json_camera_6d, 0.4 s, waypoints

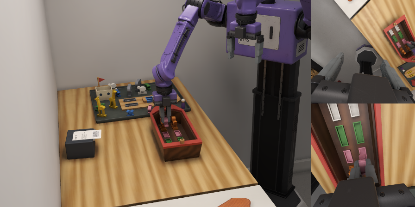R 42 65 1880, 4 91 41, -98 11 -15, 15. L 307 -161 1542, 4 91 41, -78 -22 59, 94. Base. Camera 1739, -4 -91 -41
{"right": {"position": [0.042, 0.065, 1.880], "rotation": [0.180, 0.392, -0.902, -0.983, 0.114, -0.147], "gripper": 0.015}, "left": {"position": [0.307, -0.161, 1.542], "rotation": [-0.624, 0.342, -0.702, -0.780, -0.222, 0.585], "gripper": 0.094}, "base": [0.000, 0.000, 0.000]}

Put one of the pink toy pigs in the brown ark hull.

{"right": {"position": [0.043, 0.106, 1.897], "rotation": [0.180, 0.391, -0.903, -0.983, 0.112, -0.148], "gripper": 0.000}, "left": {"position": [0.307, -0.161, 1.541], "rotation": [-0.624, 0.343, -0.702, -0.780, -0.222, 0.585], "gripper": 0.094}, "base": [0.000, 0.000, 0.000]}
